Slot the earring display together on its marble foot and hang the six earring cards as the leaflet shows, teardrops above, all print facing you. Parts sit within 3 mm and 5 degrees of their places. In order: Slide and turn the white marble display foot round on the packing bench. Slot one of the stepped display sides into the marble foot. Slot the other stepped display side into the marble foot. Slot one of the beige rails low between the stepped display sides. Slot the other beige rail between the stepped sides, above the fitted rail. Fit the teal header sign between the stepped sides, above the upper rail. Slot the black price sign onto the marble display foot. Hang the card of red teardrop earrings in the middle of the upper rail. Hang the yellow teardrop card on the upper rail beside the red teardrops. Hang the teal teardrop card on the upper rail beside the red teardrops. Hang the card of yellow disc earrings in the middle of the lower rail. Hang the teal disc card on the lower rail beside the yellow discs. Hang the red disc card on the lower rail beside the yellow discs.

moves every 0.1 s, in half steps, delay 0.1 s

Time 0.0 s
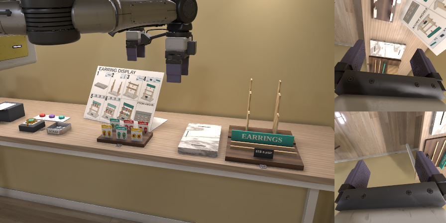C519 R507543445500600500524500597094e442501395 L467543544500600500525500597094e416481606

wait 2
R500504504502502500500
R497508512508506501500
R494514520512508501500
R494520526516512499500e499510490
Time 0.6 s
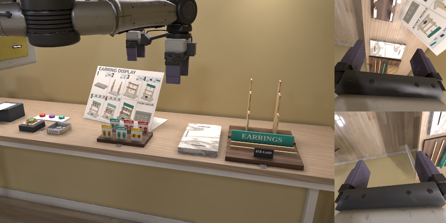C519 R507544446499600504527497596094e442502395 L467543544500600500525500597094e416481606

R491524533522516502500e497512488
R489526539528520504500e495524486
R486528549534524505500e495530484
R482532553537530509500e495534482
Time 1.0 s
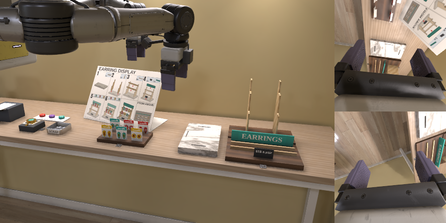C519 R505549454499598521539481590094e442506393 L467543544500600500525500597094e416481606

R478526556541536513500e496530480
R473524562545540520500e492536477
R471518566548542526500e490542479
R467514566552546532500e486548475
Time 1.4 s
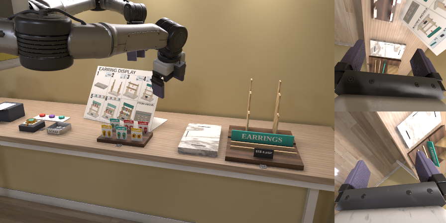C519 R500554466499587549564463567094e440512389 L467543544500600500525500597094e416481606

R467506564555552538500e484550473
R465500559556556549500e482552473
R468492554558556559500e478552472
R470488546559558567500e476552472
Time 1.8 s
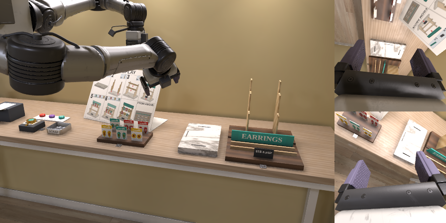C519 R493555480501561579593470522094e437523384 L467543544500600500525500597094e416481606

R475486534560558575500e472554470
R478486520562558583500e468558469
R483490509563558589500e466560471
R488494497563556595500
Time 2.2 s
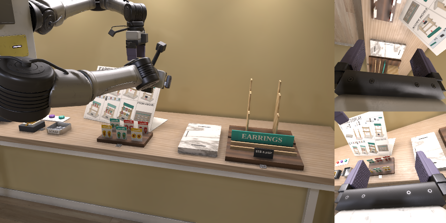C519 R488553486512529595597517482094e432534378 L467543544500600500525500597094e416481606

R493506483562556601500
R496516472564554605500
R495532461564554607500
R489546455564554607500e450556476
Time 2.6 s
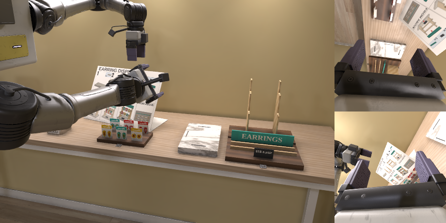C519 R487554482544503590537590478094e424545372 L467543544500600500525500597094e416481606

R482562448562554607500e450550476
R472574444560554607500e450546476
R458586443556556605500e448544476
R444592441552558602500e448540478
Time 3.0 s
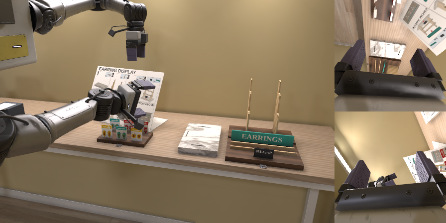C519 R482568471571514569461589522094e413555367 L467543544500600500525500597094e416481606

R430598442547560598500e447536480
R418598443541560593500e449532480
R406594447535560587500e449528482
R394586448528560582500e449526482
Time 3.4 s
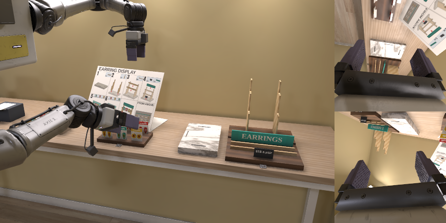C519 R466588459574548546436533569094e402563362 L467543544500600500525500597094e416481606

R386576449520558578500e451522484
R381568453514556573500e455520484
R381556455509552567500e457516487
R381544459503548560500e459516487
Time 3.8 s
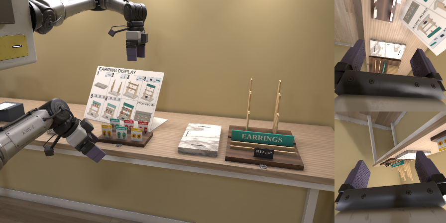C519 R445602450557576530459495591094e391568359 L467543544500600500525500597094e416481606

R385532459498544554500e463512489
R393524462494540548500e467510491
R402514464491536543500e469508492
R412508467489530537500e472508494
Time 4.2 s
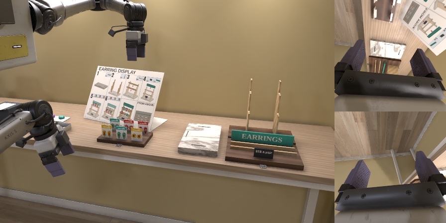C519 R417610440527595514499486599094e383571356 L467543544500600500525500597094e416481606

R426504472490524531500e476506494
R436502475490520525500e480504494
R449498480490516519500e484502495
R459496485493512515500e488502497
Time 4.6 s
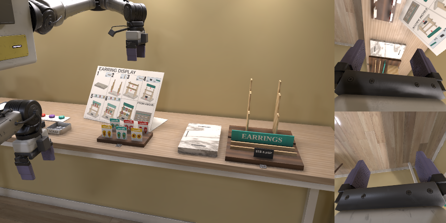C519 R402610434507600504519495598094e377573354 L467543544500600500525500597094e416481606

R471498488493510511500
R485498493
hold
R500500500
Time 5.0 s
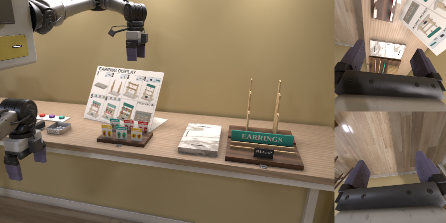C519 R396610432500600500525500597094e375573354 L467543544500600500525500597094e416481606

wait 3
L498506504500498500500
L493518511500494500500
L486532519500488502500e483536515
L478546522500484504500e477546518
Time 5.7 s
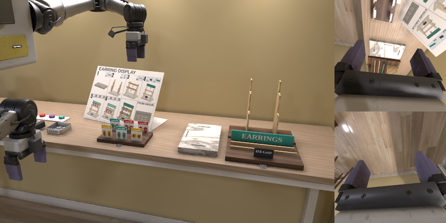C519 R396610432500600500524500597094e375573354 L467545545500600500523500597094e415483607

L472558522500482504500e475564518
L467570513498480504500e470584520
L462580501496480506500e473596514
L459588483496482506500e480608504
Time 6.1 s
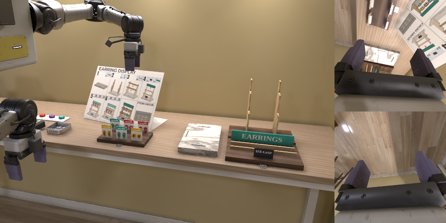C519 R396610432500600500524500597094e375573354 L461557550497600499510501599094e410497611

L459592465494486506500e486612495
L460586443492490505500e495618484
L460580427492492505500e504616472
L463568413492496501500e511612463
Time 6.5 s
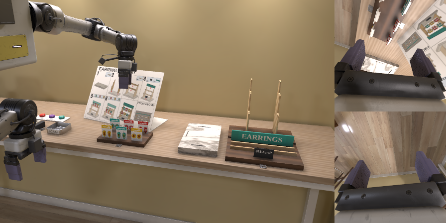C519 R396610432500600500524500597094e375573354 L453575543493600494499506600094e407520611

L467556405492500499500e520602455
L469544403492502499500e526590450
L475532410492504499500e528574450
L478522420494504498500e526558454
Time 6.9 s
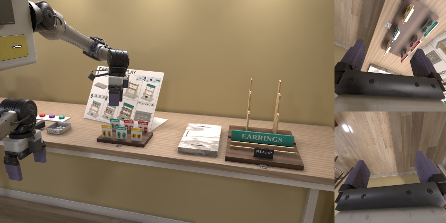C519 R396610432500600500524500597094e375573354 L445588524493599488498512599094e411542601

R500500500 L481514436494504498500e523542460
L485508455496504498500e516530471
L492504475e509518485
L499500490
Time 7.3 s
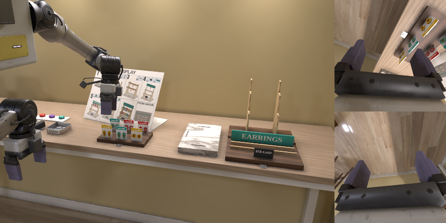C519 R396610432500600500524500597094e375573354 L441591510494599484501516599094e415552593

hold
L500500500
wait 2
L496504498
L489512489502502500500
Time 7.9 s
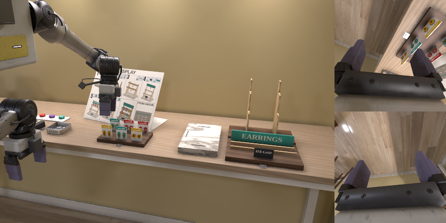C519 R396610432500600500524500597094e375573354 L441591508494599484501516599094e416553592

L476522476504504502500e510518481
L465532465506506502500e514526471
L455538456506506502500e515534459
L446542448508508503500e518542449
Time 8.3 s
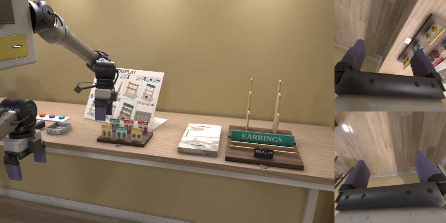C519 R396610432500600500524500597094e375573354 L438595505493599486503514599094e417557588

L438540441510510501500e523544440
L434538441510514497500e523542436
L434532445508514495500e521538435
L438528449507514492500e521534437
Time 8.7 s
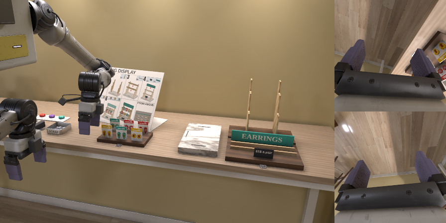C519 R396610432500600500524500597094e375573354 L426603494492599493509508599094e421566576

L443522455507514492500e521528439
L451516464505514492500e518522447
L462510475502510494500e513514459
L473506484502506494500e508510473
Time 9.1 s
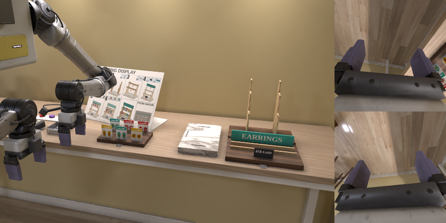C519 R396610432500600500524500597094e375573354 L412609483498600499521501598094e426572564

L487502491500504496500e505504484
hold
hold
hold
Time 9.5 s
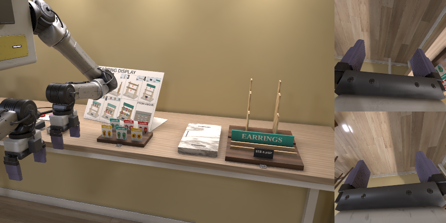C519 R396610432500600500524500597094e375573354 L408610480501600500524500597094e427573560

hold
B500500501
B503500505
B506500511
B510500519
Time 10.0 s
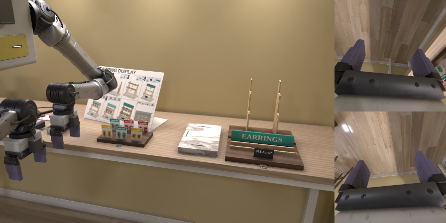C519 R397610432500600500524500597094e376573354 L408610481500600500524500597094e427573560

B514500526
B518499532
B521498539
B525498545
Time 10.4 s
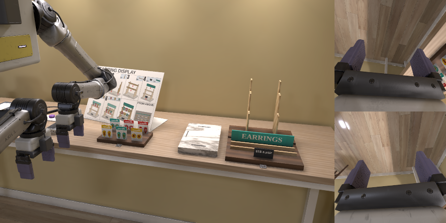C519 R404610434500600500517500599094e389573354 L413610483500600500517500599094e425573564

B530497551
B534495556
B538493562
B541490567
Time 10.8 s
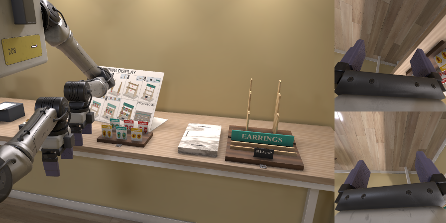C519 R421610438500600500502500600094e417573357 L422610488500600500503500600094e422573569

B544487571
B548484575
B550481578
B551476581
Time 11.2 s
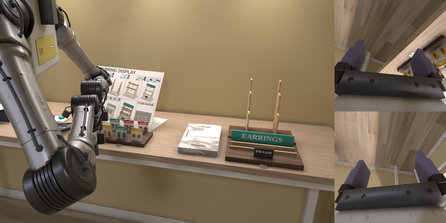C519 R443610443500600500482500598094e456573363 L434610493500600500482500598094e418573572

B552472584
B552468586
B551464587
B549460587
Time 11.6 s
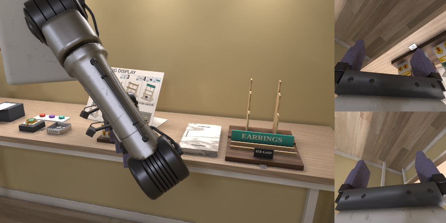C519 R469610451500600500459500591094e501573376 L449610496500600500459500591094e414573570

B547457587
B543454587
B539453586
B536452585
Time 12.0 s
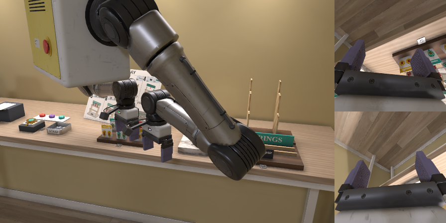C519 R491610457500600500439500580094e544573394 L461610497500600500440500580094e410573559

B531452582
B526452579
B522454576
B519456573
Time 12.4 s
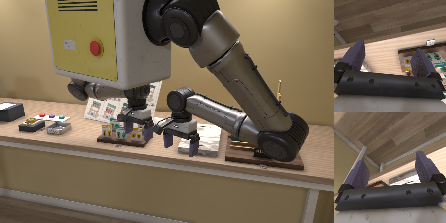C519 R513610465500600500420500560094e577573414 L473610495500600500420500560094e407573543

B515459569
B511462564
B508466558
B505470553
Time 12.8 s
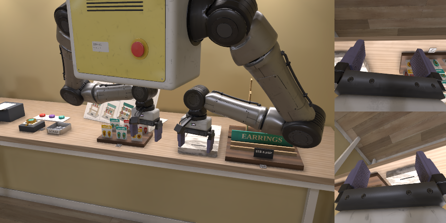C519 R525610470500600500410500543094e598573434 L480610491500600500410500543094e406573524

B503474547
B503478541
B502481535
B500485528
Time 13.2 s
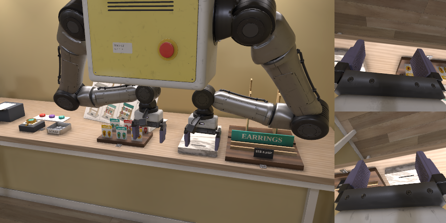C519 R531610473500600500404500529094e608573447 L483610487500600500404500529094e405573510

B500489521
B500493514
B500496508
hold
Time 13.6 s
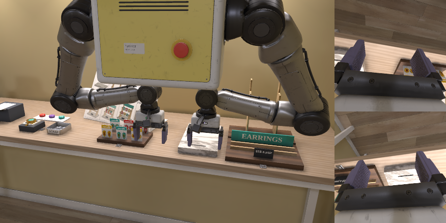C519 R533610474500600500403500523094e612573453 L485610486500600500403500523094e405573503

hold
R502500506 L502500504
R512500529 L519504520
R524502558 L537510541500500500460
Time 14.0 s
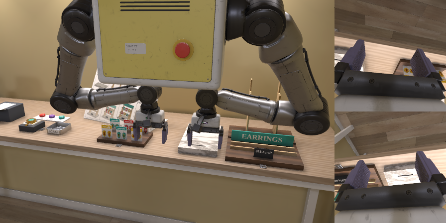C519 R533610474500600500403500522094e612573454 L485610486500600500403500523094e405573502

R536502583 L555514562500502500460
R541502595500500500460 L561516573500502500460
R542502600500502500460 L564516575500502500500
R542504602500502500460e513468537 L564516575500502500500e557494535
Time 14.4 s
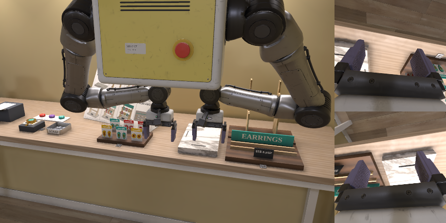C519 R539610487500600500403500522094e615568459 L493612495500600500403500523094e414573507

R542504602 L559520567500502500460e554492532
R542504602500500500460 L548524556500502500460
R540504599500502500460 L529530534500502498460
R540504599502502500460 L513532515500500498460
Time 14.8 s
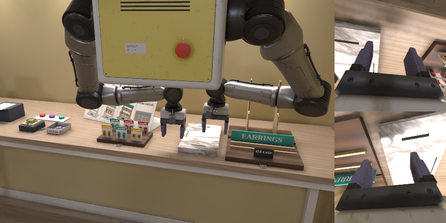C519 R549611511500600500403500523070e617562467 L507617511499600500403499525060e425572513

R540506599502500500460 L502522504502500500460
R542506600500500500460 L500508500502500500460
R542508600500502500460 L500500500500500500465
R540512599502502500466e476482546
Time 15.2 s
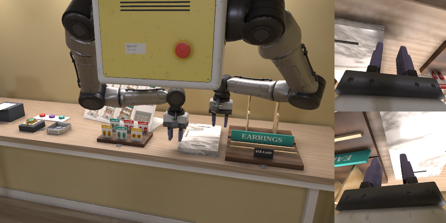C519 R558613532500600500403500524034e615559474 L509621513500600500403500525025e427573513

R539522593
R534530583
R522538554
R510540527
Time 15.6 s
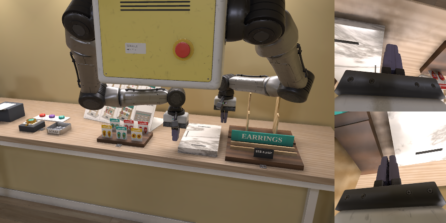C519 R566617552500600500403500525000e609556484 L509621513500600500403500525000e427573513

R504528506
hold
hold
hold
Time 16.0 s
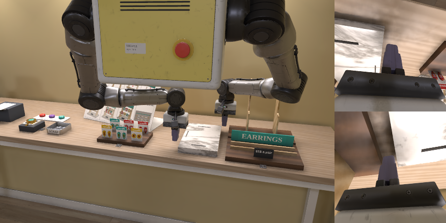C519 R567622555500600500403500525000e605557485 L509621513500600500403500525000e427573513

R502518498 L500516498
R502534498498502500500 L502532498
R500538496 L502536498
R496530500500500500500 L502530498
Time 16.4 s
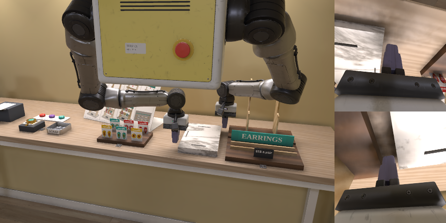C519 R568626555500600500403500525000e604559485 L509625513500600500403500525000e427574512

R486518505 L508518499
R475508508 L514506495
R475500508 L510500495
R475500510
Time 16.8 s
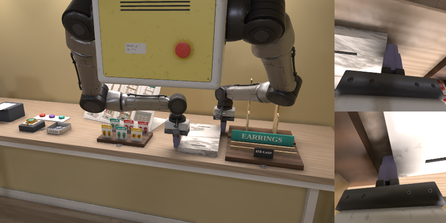C519 R566630555501600499403501526000e601560486 L510629512499600500403499525000e429575510

R473500512 L506500494
R471500510 L506500494
R469500510 L505500492
R469500510 L505500492
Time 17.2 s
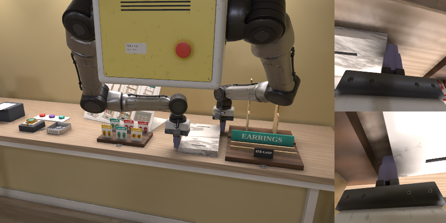C519 R566630556502600499403502525000e600560487 L510629512499600500403499524000e429576510

R467500509 L505500492
R467502509 L505500492
R467502509 L505500492
R465502509 L503500492
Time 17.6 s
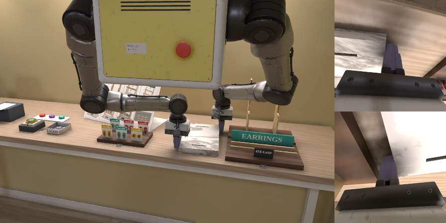C519 R565630557502600499403502525000e598560488 L510629511499600500403499524000e429576510

R465502509 L503500492
R465502507 L503500492
R463500507 L503500492
R463500507 L503500492
